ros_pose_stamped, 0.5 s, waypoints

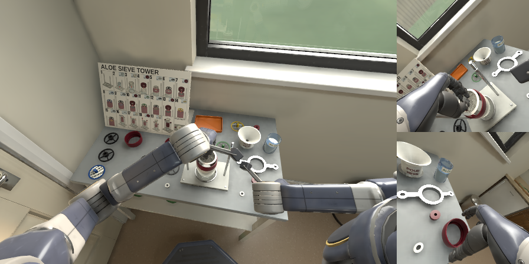R 292 -278 53, 0 0 -100, 42 -91 0, 92, tips 15 -6 125, 24 101 125, 7 100 125, -10 40 66, -21 39 59. L 420 -66 168, 0 0 -100, -92 39 0, 3, tips 16 -36 124, 24 -53 125, 6 -54 125, -10 -43 56, -22 -42 51. Base. Head -5 52. Camera 108 -8 683, 62 -5 -78, -9 -100 0
right_pose: {position: {x: 0.2917, y: -0.2783, z: 0.0528}, orientation: {x: -0.976, y: -0.217, z: 0.000, w: 0.002}}
right_gripper: {position: 0.0919}
right_thumb: {thumb_x: 0.0149, thumb_y: -0.0065, thumb_z: 0.1247}
right_index: {index_x: 0.0239, index_y: 0.1006, index_z: 0.1252}
right_middle: {middle_x: 0.0065, middle_y: 0.1003, middle_z: 0.1253}
right_ring: {ring_x: -0.0099, ring_y: 0.0402, ring_z: 0.0658}
right_little: {little_x: -0.0214, little_y: 0.0389, little_z: 0.0594}
left_pose: {position: {x: 0.4198, y: -0.0665, z: 0.1676}, orientation: {x: 0.553, y: -0.833, z: 0.001, w: 0.000}}
left_gripper: {position: 0.0025}
left_thumb: {thumb_x: 0.0155, thumb_y: -0.0360, thumb_z: 0.1236}
left_index: {index_x: 0.0244, index_y: -0.0532, index_z: 0.1255}
left_middle: {middle_x: 0.0060, middle_y: -0.0538, middle_z: 0.1252}
left_ring: {ring_x: -0.0101, ring_y: -0.0434, ring_z: 0.0558}
left_little: {little_x: -0.0220, little_y: -0.0420, little_z: 0.0510}
base: {forward: 0.0000, left: 0.0000, turn_left: 0.000}
head: {pan: -0.089, tilt: 0.900}

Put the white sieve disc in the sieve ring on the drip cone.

right_pose: {position: {x: 0.2919, y: -0.2780, z: 0.0529}, orientation: {x: -0.976, y: -0.219, z: -0.001, w: 0.004}}
right_gripper: {position: 0.0917}
right_thumb: {thumb_x: 0.0158, thumb_y: -0.0054, thumb_z: 0.1247}
right_index: {index_x: 0.0238, index_y: 0.1005, index_z: 0.1253}
right_middle: {middle_x: 0.0066, middle_y: 0.1002, middle_z: 0.1254}
right_ring: {ring_x: -0.0099, ring_y: 0.0402, ring_z: 0.0656}
right_little: {little_x: -0.0210, little_y: 0.0390, little_z: 0.0590}
left_pose: {position: {x: 0.4178, y: -0.0663, z: 0.1476}, orientation: {x: 0.553, y: -0.833, z: 0.017, w: -0.015}}
left_gripper: {position: 0.0000}
left_thumb: {thumb_x: 0.0164, thumb_y: -0.0454, thumb_z: 0.1205}
left_index: {index_x: 0.0227, index_y: -0.0476, index_z: 0.1233}
left_middle: {middle_x: 0.0059, middle_y: -0.0494, middle_z: 0.1227}
left_ring: {ring_x: -0.0102, ring_y: -0.0437, ring_z: 0.0556}
left_little: {little_x: -0.0213, little_y: -0.0410, little_z: 0.0516}
base: {forward: -0.0001, left: 0.0000, turn_left: 0.000}
